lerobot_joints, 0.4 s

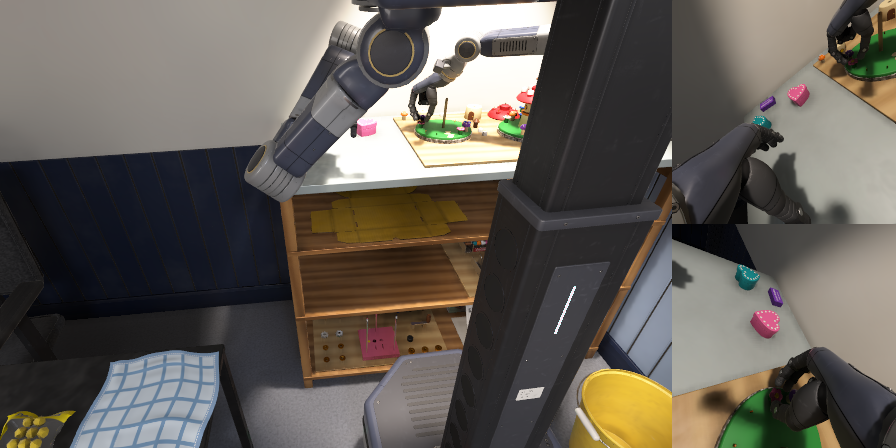R joints 25 81 -95 78 72 -48 18, 582 -14 923, 0 0 -100, 76 65 0, 19, tips 15 30 124, 24 64 125, 7 64 125, -10 40 66, -21 39 60. L joints 71 46 -73 130 36 -98 32, 407 234 975, 0 0 -100, -100 0 0, 96, tips 15 12 123, 21 -106 124, 4 -106 125, -13 -107 122, -28 -104 102. Torso joints 585. Base. Camera -532 367 1303, 83 -8 -55, -11 -99 -3
{"right_j1.pos": 24.5, "right_j2.pos": 81.4, "right_j3.pos": -94.6, "right_j4.pos": 77.5, "right_j5.pos": 71.7, "right_j6.pos": -47.8, "right_j7.pos": 18.1, "right_grip.pos": 20, "right_thumb_x.pos": 15.3, "right_thumb_y.pos": 30.1, "right_thumb_z.pos": 124.3, "right_index_x.pos": 23.9, "right_index_y.pos": 63.9, "right_index_z.pos": 125.3, "right_middle_x.pos": 6.6, "right_middle_y.pos": 64.1, "right_middle_z.pos": 125.4, "right_ring_x.pos": -10.1, "right_ring_y.pos": 40.4, "right_ring_z.pos": 65.8, "right_little_x.pos": -21.4, "right_little_y.pos": 39.0, "right_little_z.pos": 59.5, "left_j1.pos": 71.1, "left_j2.pos": 45.7, "left_j3.pos": -72.9, "left_j4.pos": 130.4, "left_j5.pos": 36.1, "left_j6.pos": -97.7, "left_j7.pos": 32.1, "left_grip.pos": 100, "left_thumb_x.pos": 15.0, "left_thumb_y.pos": 12.0, "left_thumb_z.pos": 123.1, "left_index_x.pos": 21.1, "left_index_y.pos": -105.7, "left_index_z.pos": 124.2, "left_middle_x.pos": 4.0, "left_middle_y.pos": -106.2, "left_middle_z.pos": 125.3, "left_ring_x.pos": -12.6, "left_ring_y.pos": -106.9, "left_ring_z.pos": 121.5, "left_little_x.pos": -28.2, "left_little_y.pos": -104.4, "left_little_z.pos": 102.2, "t1.pos": 584.8, "forward.pos": 0.0, "left.pos": 0.0, "turn_left.pos": 0.0}

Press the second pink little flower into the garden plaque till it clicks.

{"right_j1.pos": 24.6, "right_j2.pos": 81.7, "right_j3.pos": -94.3, "right_j4.pos": 77.7, "right_j5.pos": 71.9, "right_j6.pos": -48.3, "right_j7.pos": 18.0, "right_grip.pos": 7, "right_thumb_x.pos": 15.4, "right_thumb_y.pos": 36.1, "right_thumb_z.pos": 124.3, "right_index_x.pos": 23.9, "right_index_y.pos": 55.8, "right_index_z.pos": 125.4, "right_middle_x.pos": 6.6, "right_middle_y.pos": 56.2, "right_middle_z.pos": 125.5, "right_ring_x.pos": -10.2, "right_ring_y.pos": 40.7, "right_ring_z.pos": 66.4, "right_little_x.pos": -20.8, "right_little_y.pos": 38.7, "right_little_z.pos": 59.2, "left_j1.pos": 71.1, "left_j2.pos": 45.7, "left_j3.pos": -72.9, "left_j4.pos": 130.4, "left_j5.pos": 36.1, "left_j6.pos": -97.7, "left_j7.pos": 32.1, "left_grip.pos": 100, "left_thumb_x.pos": 15.0, "left_thumb_y.pos": 12.0, "left_thumb_z.pos": 123.1, "left_index_x.pos": 21.1, "left_index_y.pos": -105.7, "left_index_z.pos": 124.2, "left_middle_x.pos": 4.0, "left_middle_y.pos": -106.2, "left_middle_z.pos": 125.3, "left_ring_x.pos": -12.6, "left_ring_y.pos": -106.9, "left_ring_z.pos": 121.5, "left_little_x.pos": -28.2, "left_little_y.pos": -104.4, "left_little_z.pos": 102.2, "t1.pos": 584.7, "forward.pos": 0.0, "left.pos": 0.0, "turn_left.pos": 0.0}
